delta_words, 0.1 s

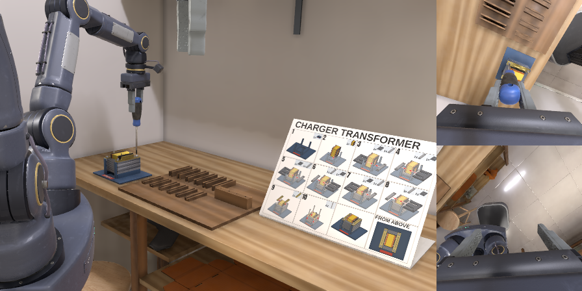R -39 12 615, 0 100 0, 20 0 -98, 110. L -280 247 1473, -3 100 2, -42 0 -91, 31. Base. Camera 493, 1 25 97, 100 -3 0

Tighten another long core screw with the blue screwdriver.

R right 0 tipaway 0 L near 1 ccw 29 close 9 B500500500
